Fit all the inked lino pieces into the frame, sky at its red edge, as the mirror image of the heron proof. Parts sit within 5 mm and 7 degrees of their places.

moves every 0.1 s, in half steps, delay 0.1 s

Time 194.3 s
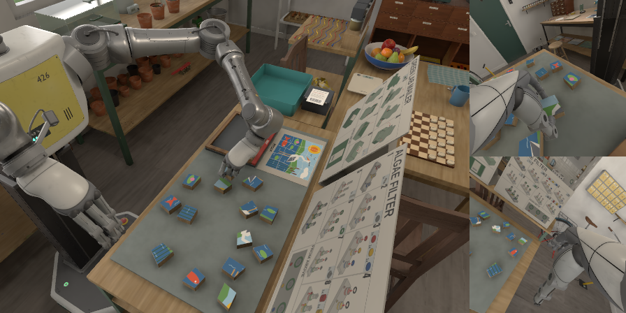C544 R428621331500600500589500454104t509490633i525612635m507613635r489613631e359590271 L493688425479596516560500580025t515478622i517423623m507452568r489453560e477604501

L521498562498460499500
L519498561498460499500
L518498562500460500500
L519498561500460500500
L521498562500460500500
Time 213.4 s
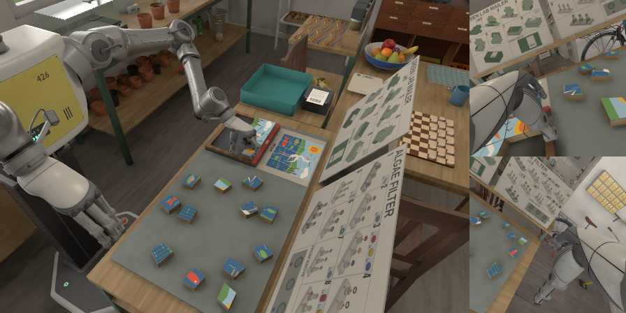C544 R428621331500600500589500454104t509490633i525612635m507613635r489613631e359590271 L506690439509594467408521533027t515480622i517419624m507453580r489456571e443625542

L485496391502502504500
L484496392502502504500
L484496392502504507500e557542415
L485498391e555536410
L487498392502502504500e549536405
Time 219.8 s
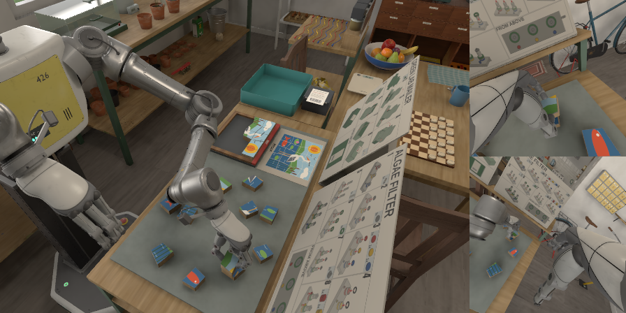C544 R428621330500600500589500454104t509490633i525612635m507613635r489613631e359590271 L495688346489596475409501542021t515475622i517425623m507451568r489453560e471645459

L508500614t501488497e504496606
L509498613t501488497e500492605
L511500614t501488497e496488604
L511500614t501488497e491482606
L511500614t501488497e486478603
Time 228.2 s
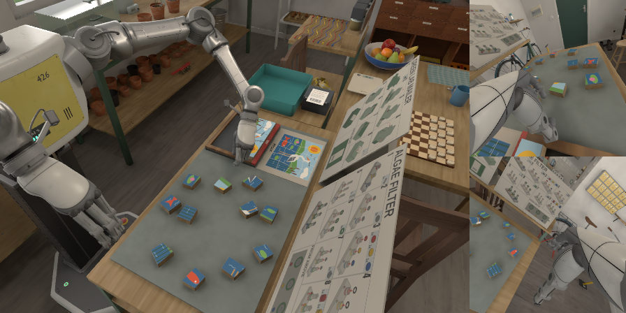C544 R428621331500600500589500454104t509490633i525612635m507613635r489613631e359590271 L496690438470595490500511599030t514482622i516417623m507453580r489456571e466605523

L484500455507540498500
L484504455507540498500
L484510455505540497500
L482512456505540497500
L482510456505540497500
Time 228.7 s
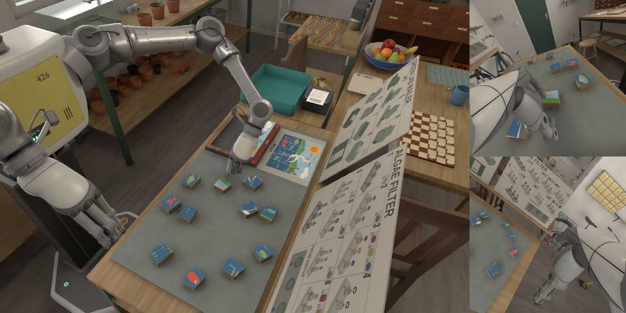C544 R428621331500600500589500454104t509490633i525612635m507613635r489613631e359590271 L493692427472596505535505593030t514482622i516417623m507453580r489456571e475608506

L482508456505538497500
L483504462504534495500
L486500470503528497500
L490498481503518497500
L493498489501510498500
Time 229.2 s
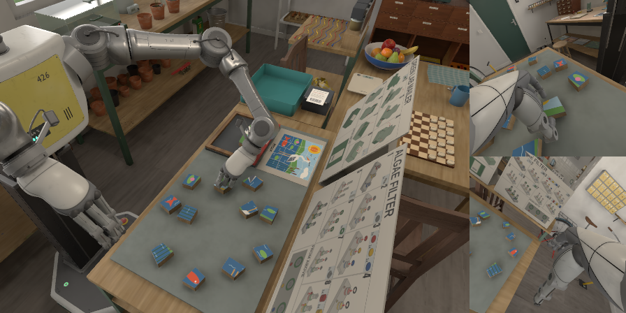C544 R428621331500600500589500454104t509490633i525612635m507613635r489613631e359590271 L490693418477596516560501580030t514482622i516417623m507453580r489456571e479610494

L495498496501506498500
hold
L498498499500500500500
hold
hold
hold
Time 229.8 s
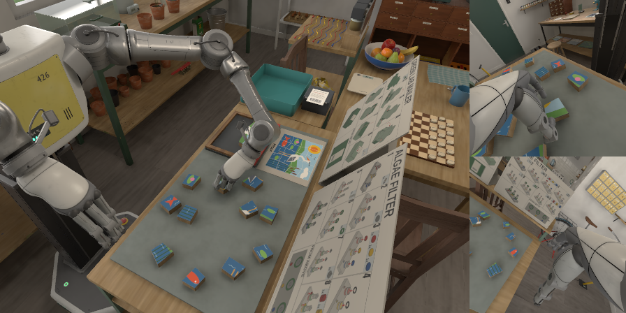C544 R428621331500600500589500454104t509490633i525612635m507613635r489613631e359590271 L489693417479596518564500577030t514482622i516417623m507453580r489456571e480610491

hold
hold
L497498503
hold
L499498502
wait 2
L492504504
L488512505
L485518508
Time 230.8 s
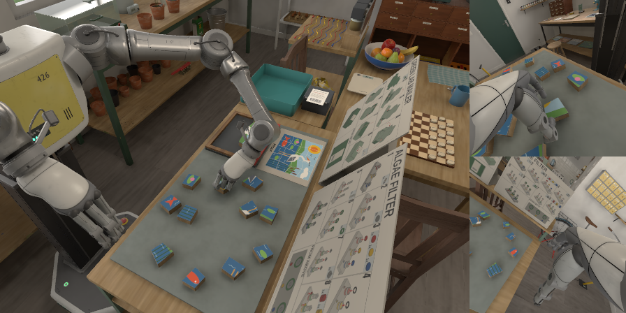C544 R428621331500600500589500454104t509490633i525612635m507613635r489613631e359590271 L488694417479596518564500577030t514482622i516417623m507453580r489456571e480610491

L485520508
L488520505
L494518500498498499500
L498512499
hold
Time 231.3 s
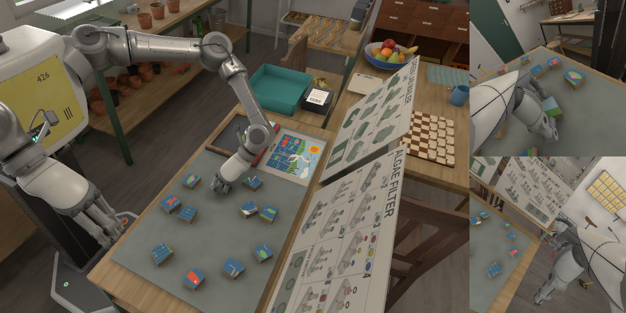C544 R428621331500600500589500454104t509490633i525612635m507613635r489613631e359590271 L486699418479596518564500577030t514482622i516417623m507453580r489456571e479613492

hold
hold
Lt500496500i500504500
L499498502t501493500i501507500
Lt502490500i501510500
Lt501494500i500504500
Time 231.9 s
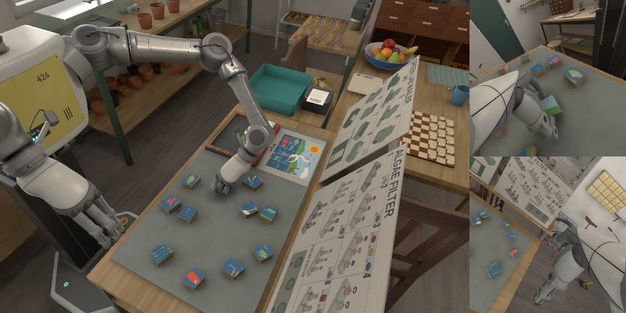C544 R428621331500600500589500454104t509490633i525612635m507613635r489613631e359590271 L487700418479596517564500577024t515477622i517421624m507453580r489456571e479613492

Lt500498499m500500499r500500499
Lt500494498i501508497m500500496r500500497
Lt500490498i502512496
Lt500490498m500500497r500500497
Lt501488498i502512497m500500497r500500497
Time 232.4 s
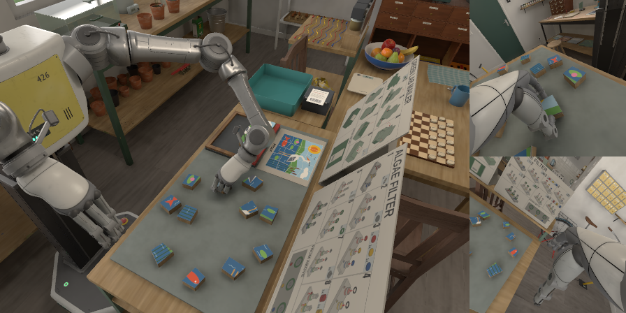C544 R428621331500600500589500454104t509490633i525612635m507613635r489613631e359590271 L487700418479596517564500577023t515477622i517423623m507452576r489456568e479613492

Lt501488498m500500497r500500497
L497496500t501488498m500500497r500500497
L497492500t501488497i502512496m500500497r500499497
L497480500t501488498m500500497r500499497
L499462502t501488498m500500497r500499497
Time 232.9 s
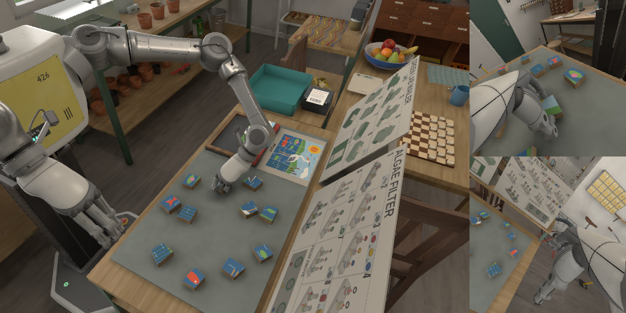C544 R428621331500600500589500454104t509490633i525612635m507613635r489613631e359590271 L486699418479596517564500577023t515477622i517423623m507452572r489456564e479613492

L500450503500498500500t501488498m500500497r500499497
L500452506500494500500t501488497m500499497
L501464511500488500500t501488497r500499498
L506474521500478500500t501488497r500499499
L507484529500470500500t501488498
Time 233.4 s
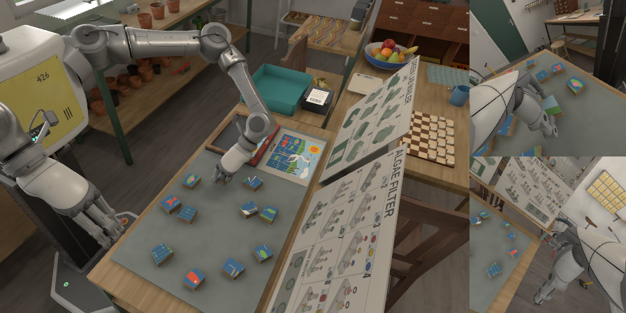C544 R428621331500600500589500454104t509490633i525612635m507613635r489613631e359590271 L487689420478596516557500582023t515477622i517423623m507451568r489454560e478606499

L508492533499464502500t501488498
L509498536499462502500t501488498
L510498537500462500500t501488498
L510498537500460500500
L510498537498460499500
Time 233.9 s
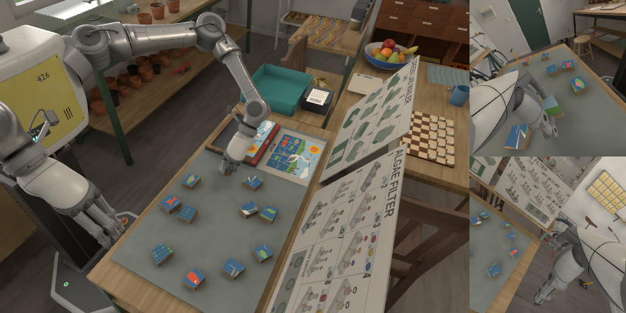C544 R428621331500600500589500454104t509490633i525612635m507613635r489613631e359590271 L490688429474596507526500597023t515477622i517423623m507451568r489454560e472603513

L509498536498460499500
L510498535500462500500
L509498536501462498500
L509498536500460497500
L509498536498460499500
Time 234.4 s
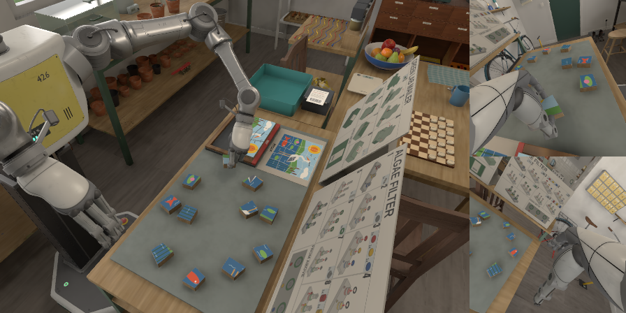C544 R428621331500600500589500454104t509490633i525612635m507613635r489613631e359590271 L493688438474596498491500600023t515477622i517423623m507451568r489454560e464599526

L509498536500460500500
L509498536500462500500
L509498536501460498500
L507498535501460498500
L507496535500462500500
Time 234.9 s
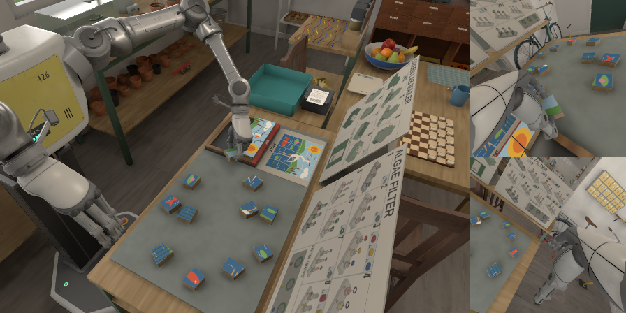C544 R428621331500600500589500454104t509490633i525612635m507613635r489613631e359590271 L496688447476597489456500590023t515477622i517423623m507451568r489454560e456594535

L507498535498462499500
L509498536500460497500
L507498535501460498500
L508498533500462500500
L507500532500464500500
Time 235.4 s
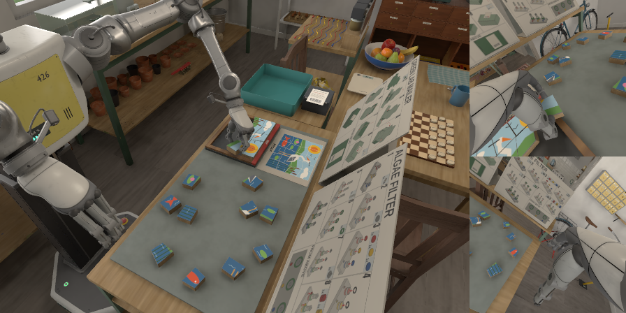C544 R428621331500600500589500454104t509490633i525612635m507613635r489613631e359590271 L499688456482597481428500569023t515477622i517423623m507451568r489454560e450588540

L504500527500470500500
L503502518501478498500
L501504511501486498500
L500504506
L497504503
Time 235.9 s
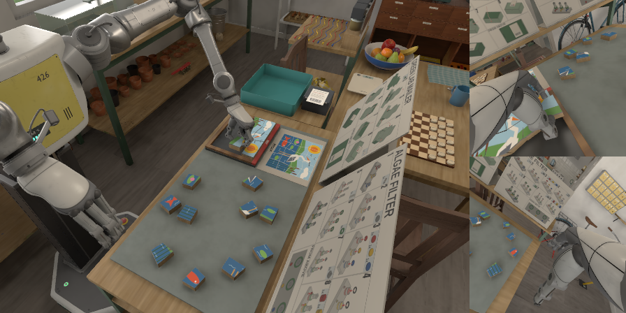C544 R428621331500600500589500454104t509490633i525612635m507613635r489613631e359590271 L501689460486597478416500555023t515477622i517423623m507451568r489454560e449585540

L497504500
L497500500500500500500
hold
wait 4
L497500500500496500500
L497504500500494500500
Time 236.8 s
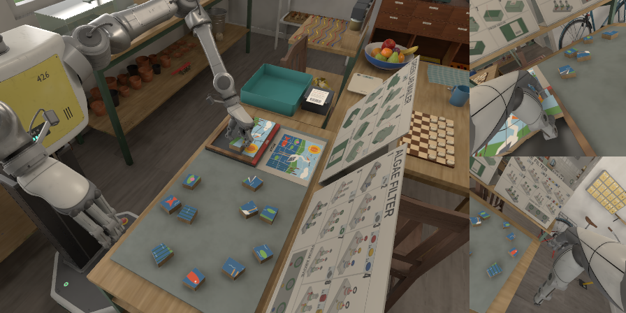C544 R428621331500600500589500454104t509490633i525612635m507613635r489613631e359590271 L501690461486597479416500555023t515477622i517423623m507451568r489454560e449585540

L498506499
L498508499
L497510500
L499510502498500496500
L503506503497500495500
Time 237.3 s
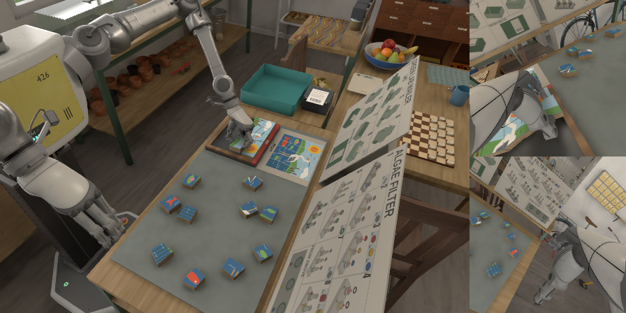C544 R428621331500600500589500454104t509490633i525612635m507613635r489613631e359590271 L501692461487597478415500553023t515477622i517423623m507451568r489454560e450588540

L505506504495500493500
L500506503492500491500
L496506502489500488500
L495504503488500487500
L493504502486500486500
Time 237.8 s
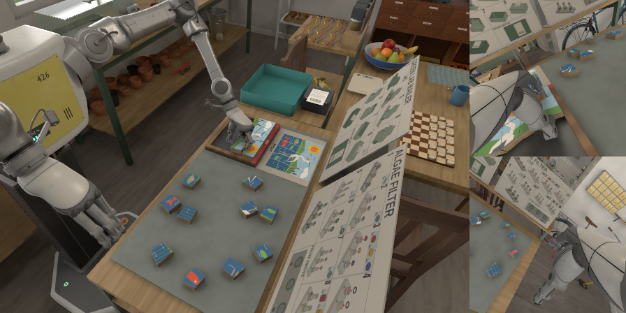C544 R428621331500600500589500454104t509490633i525612635m507613635r489613631e359590271 L502694461494596472416510553023t515477622i517423623m507451568r489454560e442600547

L492506504486500483500
L492508506486498483500
L495504509489498488500
hold
hold
